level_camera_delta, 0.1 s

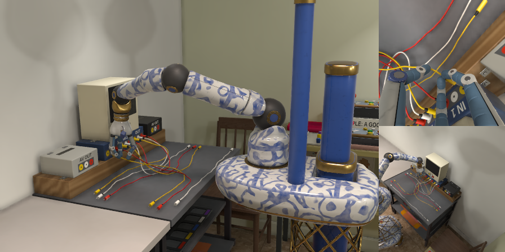R -291 512 1547, -9 100 2, -96 -9 27, 18, tips 0 -34 147, 8 3 145, -8 3 145. Base. Camera 608, 0 25 97, 100 2 0

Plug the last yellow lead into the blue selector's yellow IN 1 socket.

R500500501500500500485t500500499i492500496m507499497 B500500500
